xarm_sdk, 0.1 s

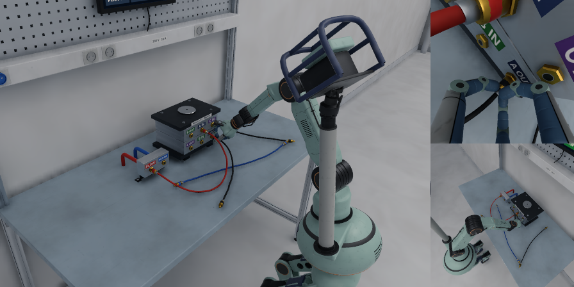R 603 -146 69, 68 4 -73, 26 -95 19, 4, tips 0 -14 135, 2 2 124, -11 8 136. Base. Camera -283 1257 1009, 46 -73 -51, -83 -55 4
arm.set_servo_cartesian([603.3, -145.8, 68.6, 165.2, -40.9, 25.1])
arm.set_gripper_position(25)
arm.move_thumb(0.0, -14.1, 135.1)
arm.move_index(1.6, 2.0, 124.3)
arm.move_middle(-11.0, 8.2, 135.6)
base.move(0.0, 0.0, 0.0)

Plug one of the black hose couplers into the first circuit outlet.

arm.set_servo_cartesian([596.7, -145.9, 69.8, 165.3, -40.9, 25.1])
arm.set_gripper_position(2)
arm.move_thumb(0.0, -0.3, 125.1)
arm.move_index(-0.9, -0.4, 122.4)
arm.move_middle(6.4, -4.3, 119.6)
base.move(0.1, 0.0, 0.0)
